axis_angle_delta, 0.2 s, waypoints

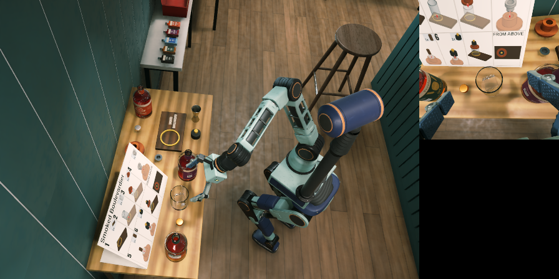R 295 531 1037, 42 42 -80, 75 -65 5, 138. Base. Camera -99 1011 2330, 31 -45 -84, -75 -65 7

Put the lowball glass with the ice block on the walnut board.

position: -1.1 -0.7 -0.8; rotation: -0.18 0.63 -0.75 7.2
